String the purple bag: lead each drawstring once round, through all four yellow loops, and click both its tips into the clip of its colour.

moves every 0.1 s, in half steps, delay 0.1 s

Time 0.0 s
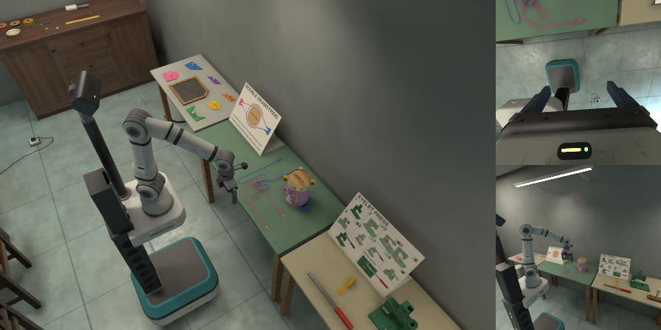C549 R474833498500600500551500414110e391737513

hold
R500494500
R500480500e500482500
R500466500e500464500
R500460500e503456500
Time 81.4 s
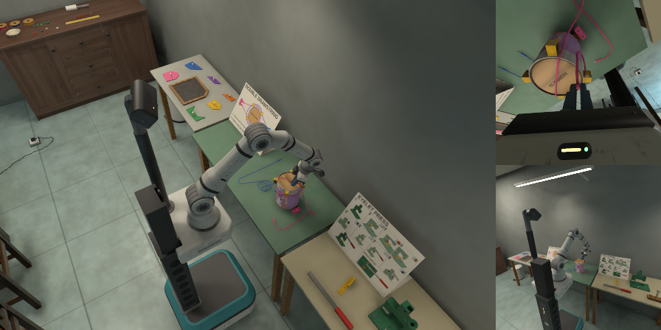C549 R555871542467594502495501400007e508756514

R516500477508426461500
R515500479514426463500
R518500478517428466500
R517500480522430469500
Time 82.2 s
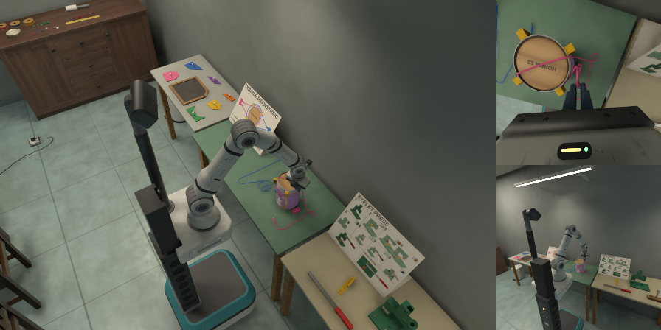C549 R561872533511598516582501443007e496745506

R507522490525446488500
R506530492529446491500
R503554495535444493500
R503578500538442495500
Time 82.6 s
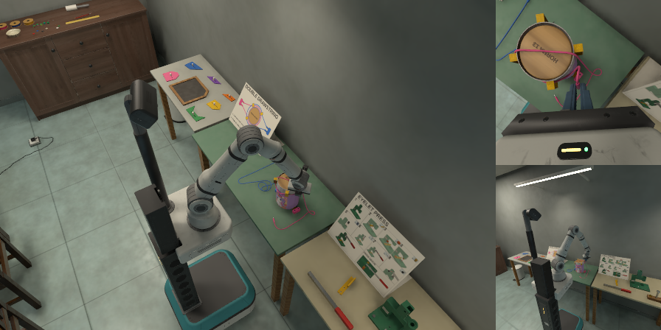C549 R563877531508592537597501477007e502748500

R502598504540442499500
R498606506539444501500
R493600507532454503500
R491590509522468503500
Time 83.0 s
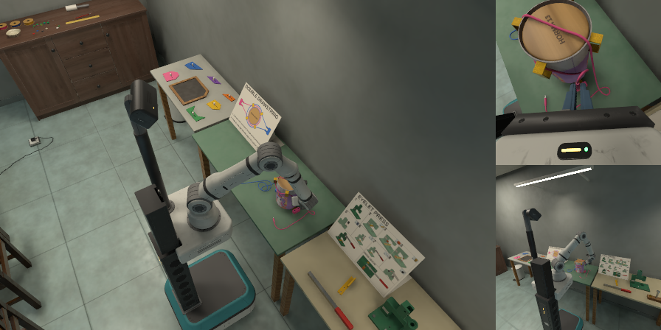C549 R563895532489579561599501517007e523768493

R491580513512482504500
R490572515506492502500
R492544511
hold
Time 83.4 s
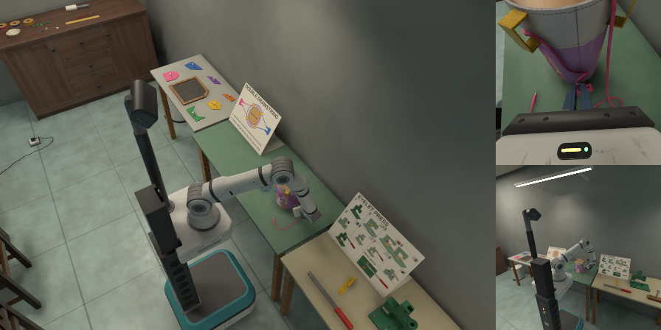C549 R561912534476571567594501533007e534787493

hold
hold
hold
R500500500
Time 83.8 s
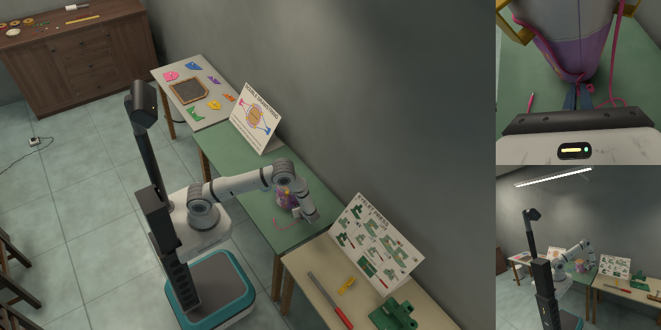C549 R561914535477571567595500533007e535789493

R500500500
R502504501
R502508501
R500512503
R500512503
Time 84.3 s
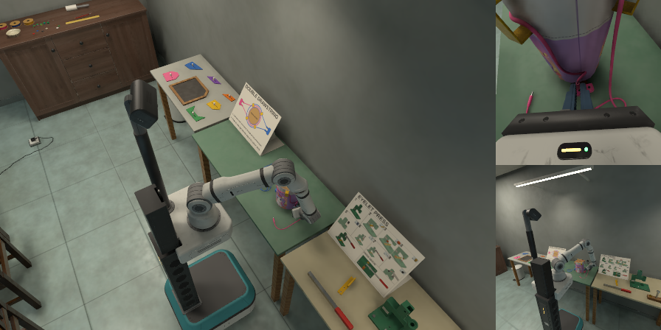C549 R561915535477571567595500533007e535789494

R502512501
R500512500
R500512500
R500512500
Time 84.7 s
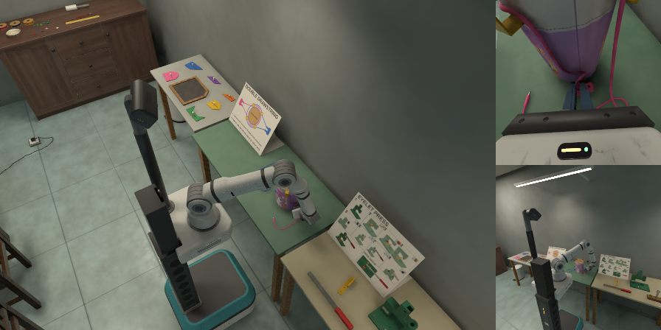C549 R561918535477571567595500533007e536792494

R500512500
R500514500
R500514500
R500518500
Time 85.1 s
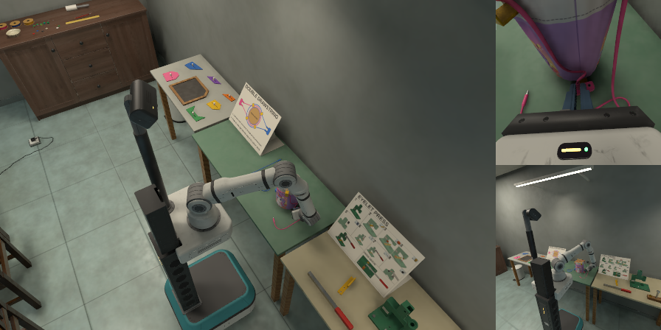C549 R561920535476570567594500533007e537793494

R500516500
R500500500500500500500
R500500500498500499500
hold
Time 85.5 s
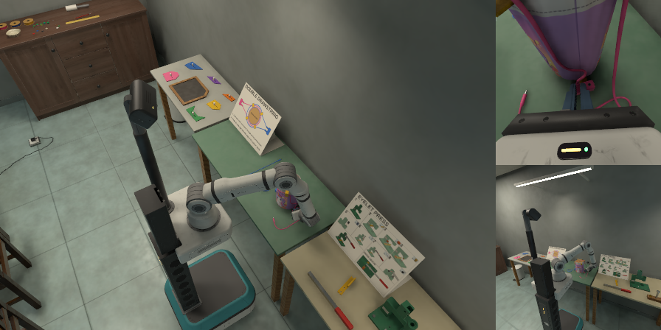C549 R561921535476570568595500533007e537795493

hold
hold
hold
R500498500498500499500
hold
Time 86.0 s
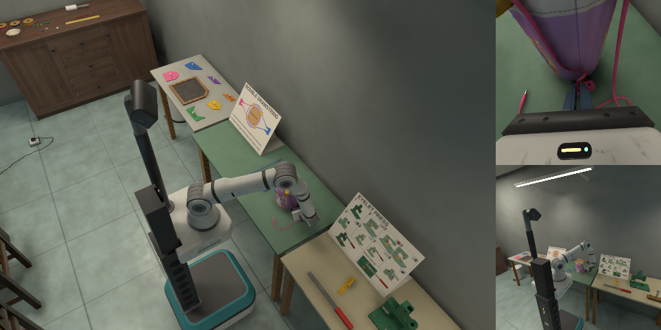C549 R561921535477570567594500533007e537794494

R500496500
hold
hold
R500500500
hold
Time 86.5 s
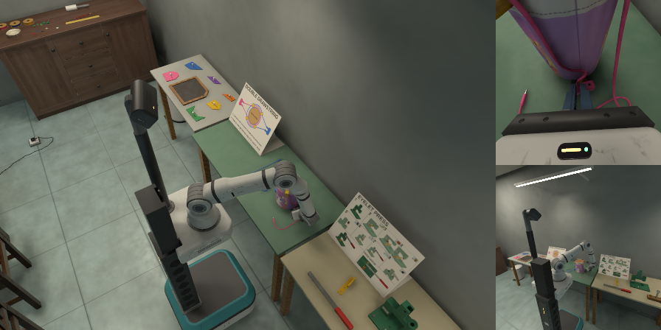C549 R561921535477571566594500533007e537794494

hold
hold
R500500500500500500515
R500500500500500500506
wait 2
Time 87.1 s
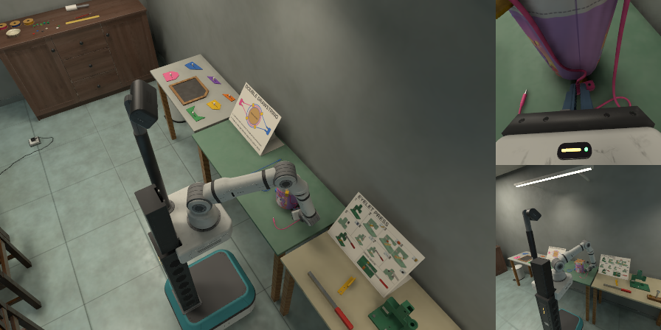C549 R561921535477571567594500533009e537794494

R502494494
R507478480
R509460470
R507444466497500500500
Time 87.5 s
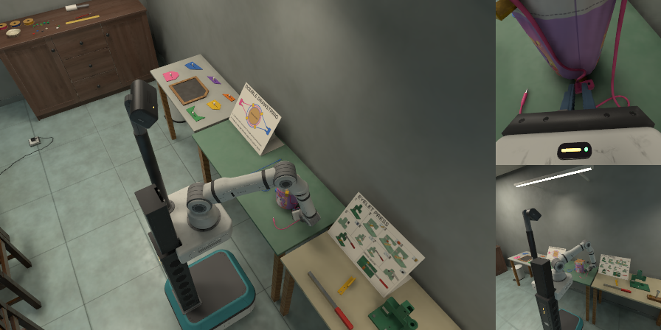C549 R562919534477571567594500533013e537793493

R495432472491502499517
R478422479482504494500
R457424484473506490500
R440446484459510488500
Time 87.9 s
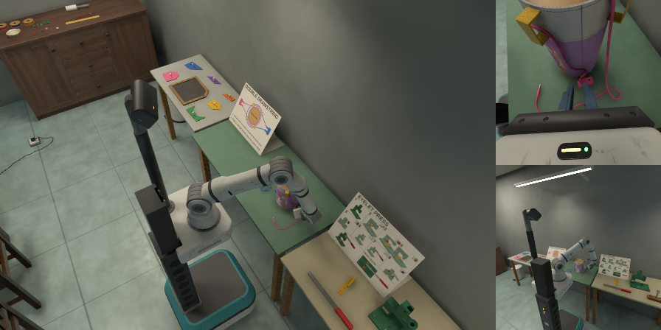C549 R561906528479575562595500531022e530779490

R427472482450512487500
R415494479443514487500
R416508477443514487500
R432522481453510491500
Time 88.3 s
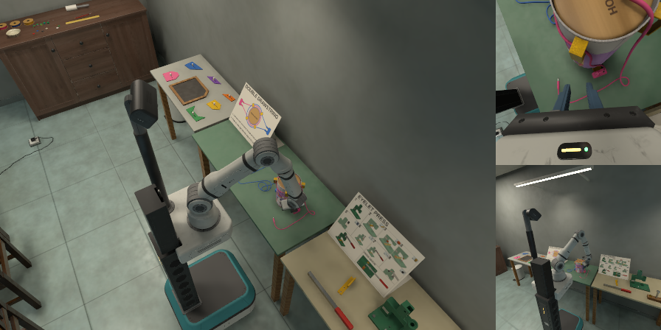C549 R547899524491593536597500523030e515759498

R450534487463508493500
R459542488469508495500
R465558490476506495500
R475576494482504497500
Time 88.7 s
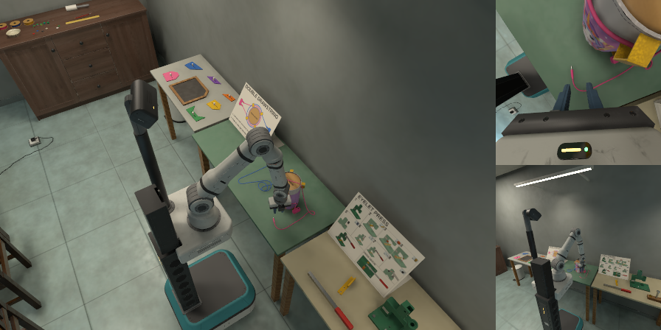C549 R535905520498600509599500516030e510757508

R486578495
R494564498496500499500
R497548498
R498534499
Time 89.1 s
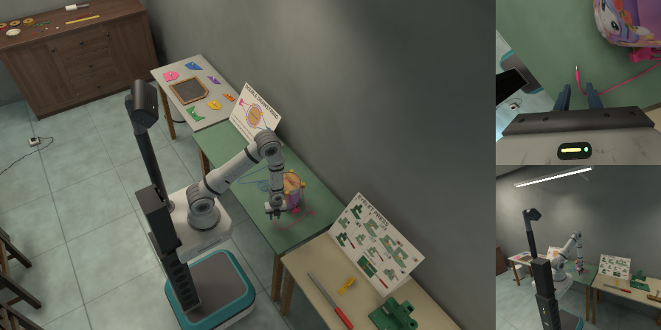C549 R531919519500600500599500515030e519768515

R500518500
hold
hold
hold
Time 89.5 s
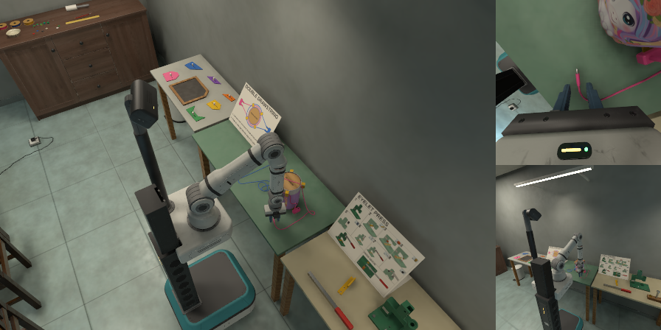C549 R531924519500600500599500515030e522772516

R500500500
R501508491500500500485
R503524478500498500500
R505530476
R502518487
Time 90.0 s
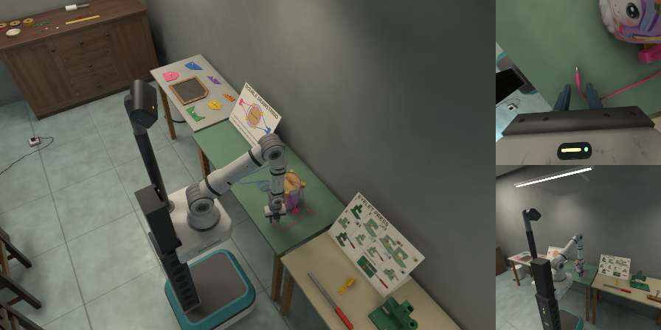C549 R532926517500600500599500516025e524774514

hold
R498498499
hold
hold
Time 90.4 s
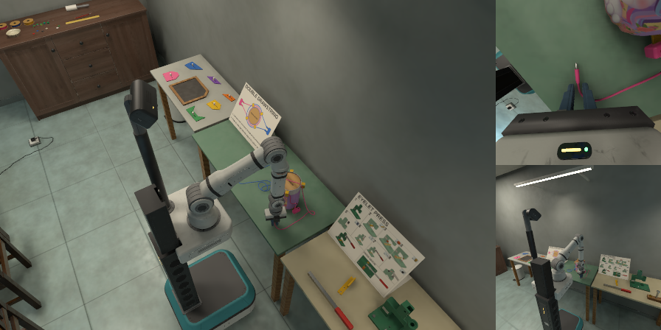C549 R532928516500600500599500516015e525776513

hold
hold
R500502500
R500504500
R500504500
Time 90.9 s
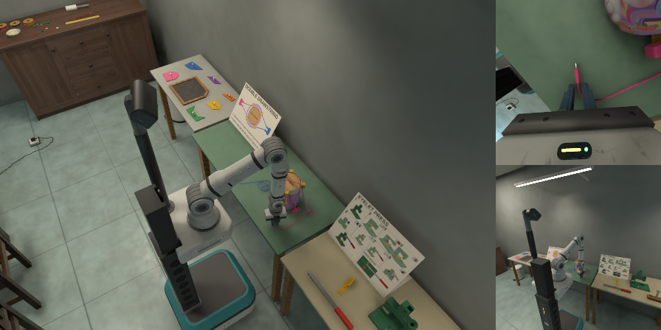C549 R532928516500600500599500516015e525776513

R500504500
R500506500
R500506500
R500506500
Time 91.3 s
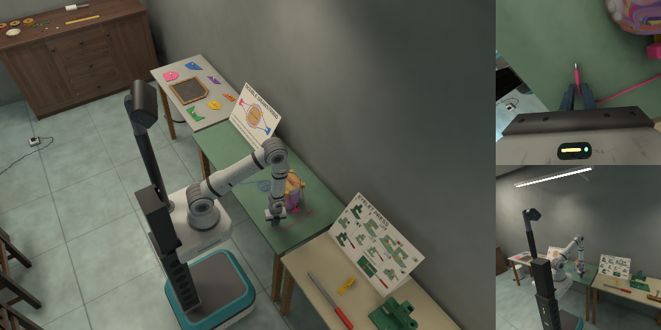C549 R532929516500600500599500516015e526777513

R500500500
hold
hold
hold
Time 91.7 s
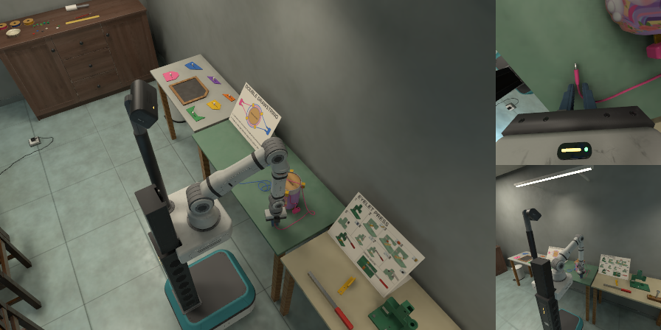C549 R532929516500600500599500516015e526777513

hold
hold
R500500497
R500500497500500500485
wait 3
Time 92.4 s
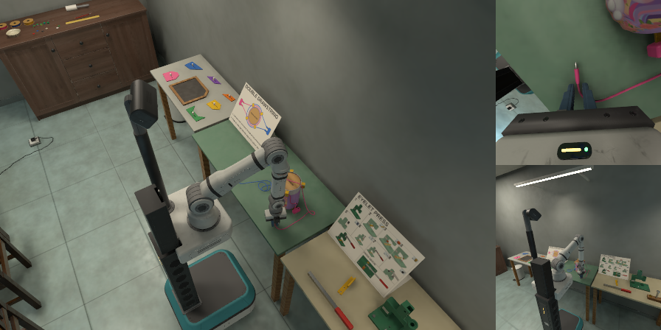C549 R532929515500600500599500516015e526777513

hold
hold
hold
hold
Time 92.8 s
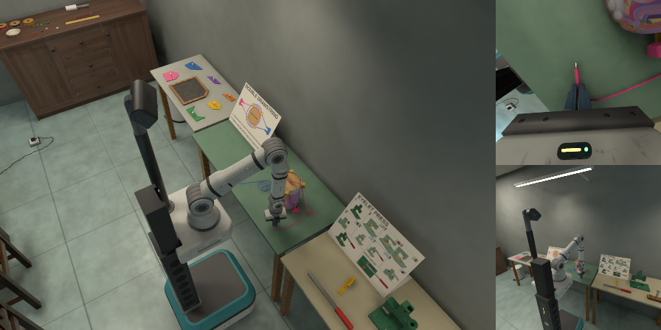C549 R532929515500600500599500516003e526777513

hold
hold
R502484501
R502470501
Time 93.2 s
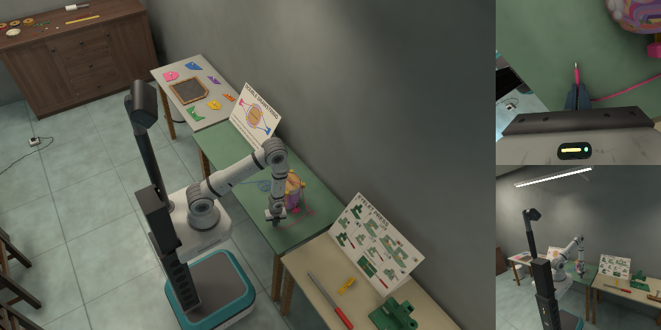C549 R532929515500600500599500516003e526777513

R502460501
R502462501
R503452502
R507432505
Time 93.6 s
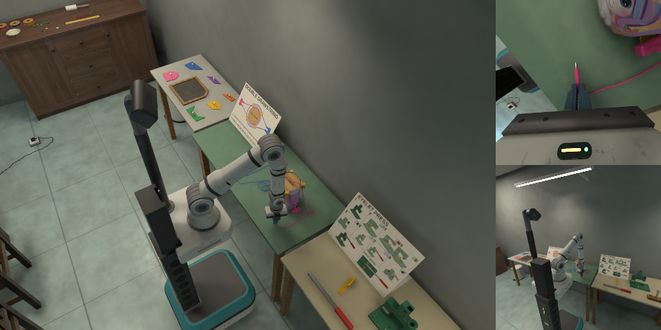C549 R533921516500600500599500516003e522771512

R513412506500498500500
R522406513499494502500
R535408520499488502500
R548416529500484500500
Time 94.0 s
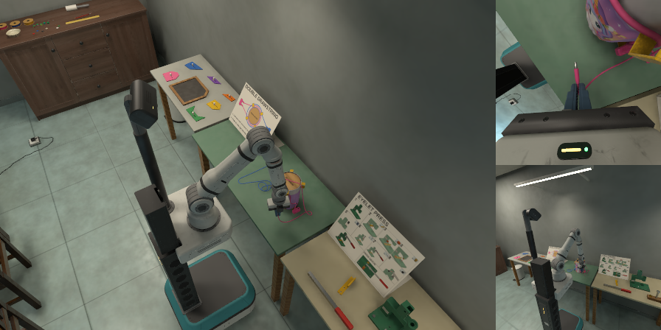C549 R536904518500600500598500519003e511758510

R558422536500480500500
R569424541500476500500
R574424548500476500500
R573426556500482500500
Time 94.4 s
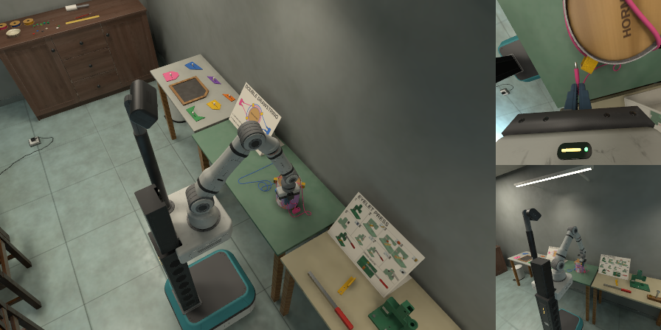C549 R549887525500600499594500533003e502750509

R558434570500498500500
R536448584500522500500
R509466587501540498500
R486486578501552498500
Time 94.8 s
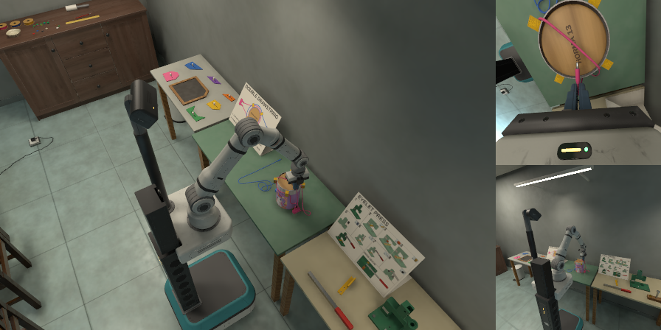C549 R559875540500600499596501529003e500749514

R471500568501558498500
R467508565501560498500
R468510563501560498500
R470510560501560496500
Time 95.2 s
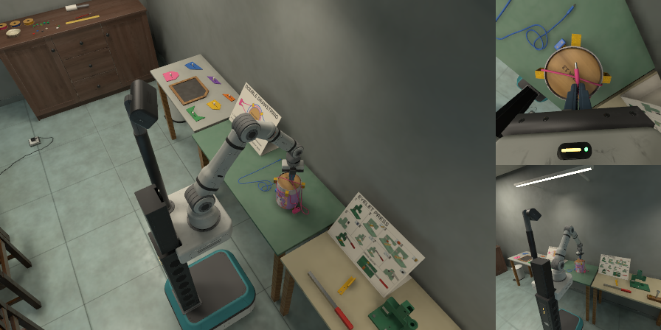C549 R553875555501600499599499489003e497750521

R474508558499560492500
R476508559497558490500
R478508558495558489500
R482508556493558490500
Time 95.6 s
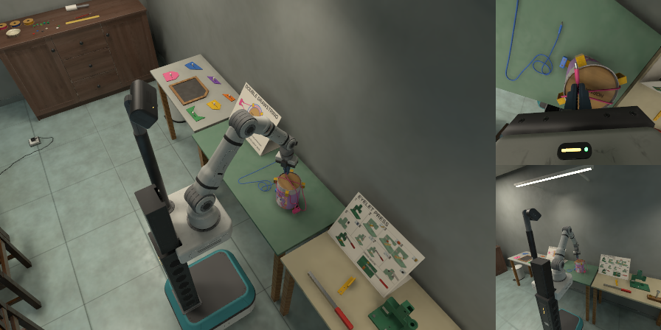C549 R548877567506600496586493449003e494751528

R483506554491558489500
R483508554488558489500
R485508556488558489500
R485508556487558491500
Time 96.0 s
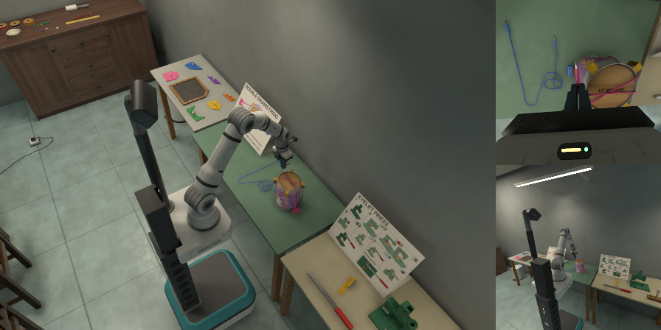C549 R544878578510598485558482420003e492755538

R485508548486558492500
R486512534482558494500
R489518512481556496500
R491524489478556497500
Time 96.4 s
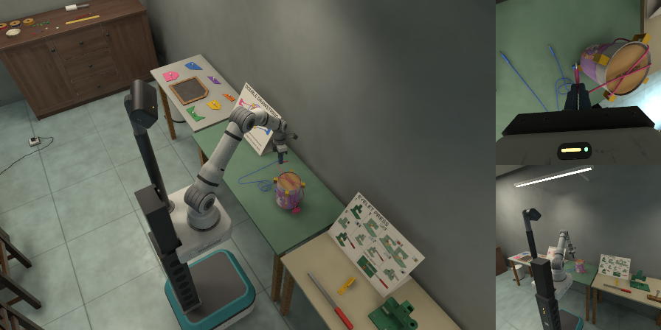C549 R541881587506595470520469407003e492763548

R495528469477554498500
R494530459474554502500
R497526463479544502500
R498514479489524502500
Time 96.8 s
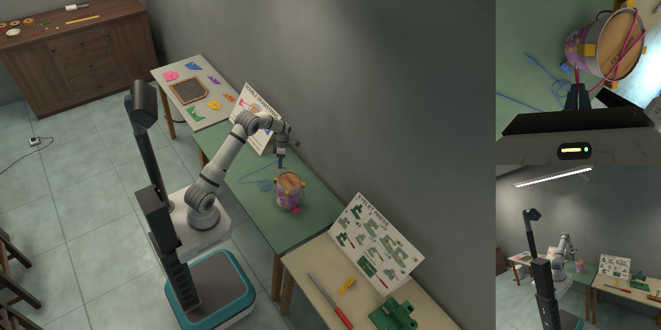C549 R540886581492589454485454413003e497773553

R497502493497508500500
R498498499
hold
hold
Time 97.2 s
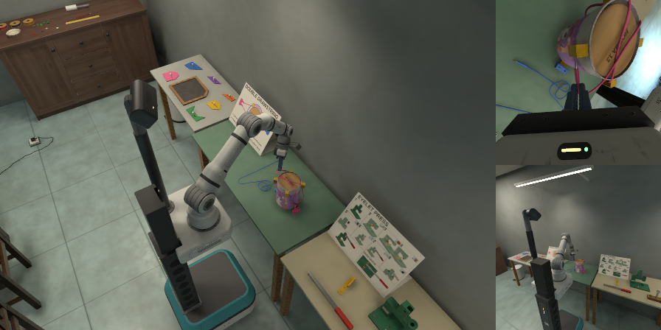C549 R540887579488587452479451415003e500776554

hold
hold
hold
hold
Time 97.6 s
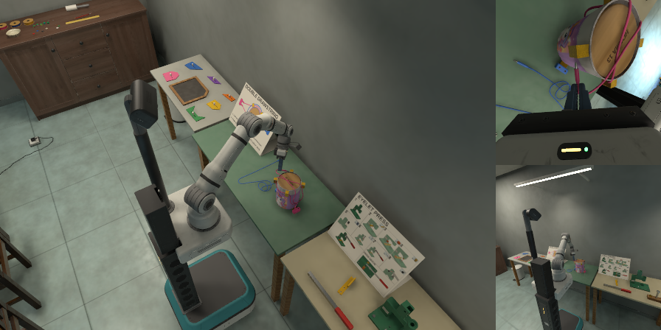C549 R540887579488587452480451415003e500776554

hold
R512498494483500503500
R526498487468502507500
R535500488464502509500
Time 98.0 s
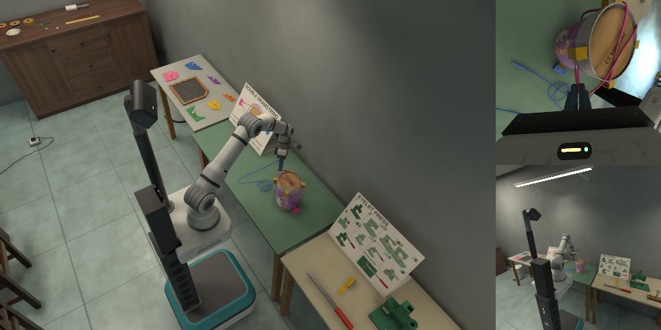C549 R541887578487584447480445419003e500778554

R534502490473500508500
R526500491482500504500
R520502492488500504500
R519506494
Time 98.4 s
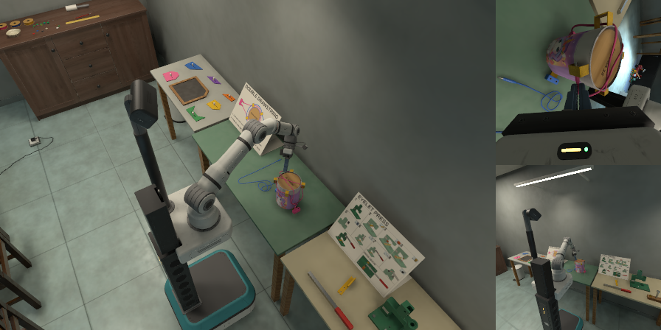C549 R548887576483572433482431430003e506791559

R518508496497500500514
R510504497498500499506
R503500500
hold
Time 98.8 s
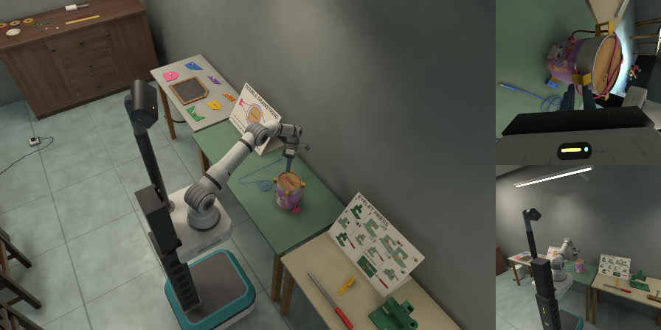C549 R551888576483571431483429432010e508796559

hold
hold
R504490512506500499500
R504480525511500498500
R506476533514500498500
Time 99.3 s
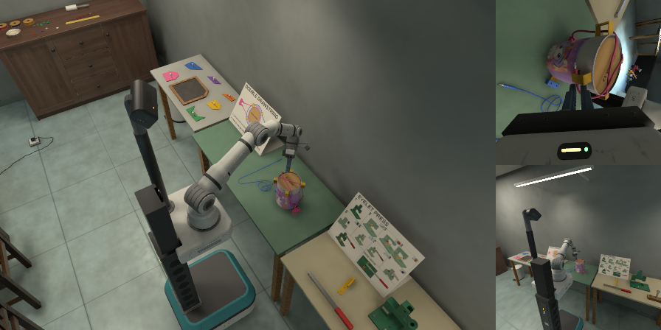C549 R551888576483571432483430431008e508795559

R508478530512500496500
R528486512510500497500
R546494494507500497500
R559502483
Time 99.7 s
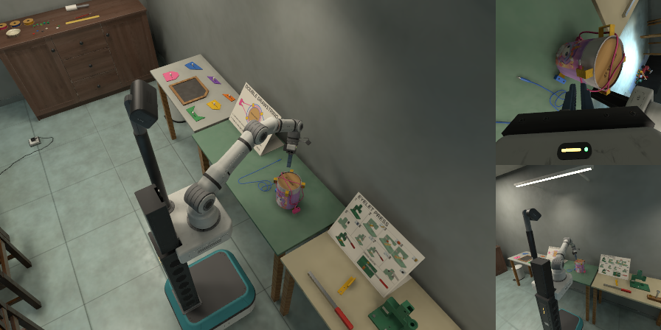C549 R553884582485577438481436425008e507793558

R556502483503500500500
R534500490
R513498495
hold
